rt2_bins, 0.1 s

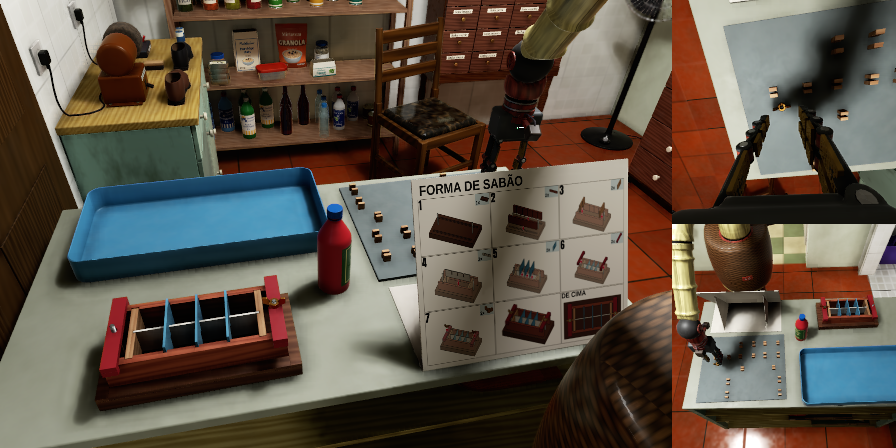R 653 -242 89, 0 0 -100, 30 95 0, 47. Base. Camera -14 502 678, 71 -35 -61, -44 -90 1

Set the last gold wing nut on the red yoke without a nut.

0 128 128 121 128 128 128 164 128 128 128
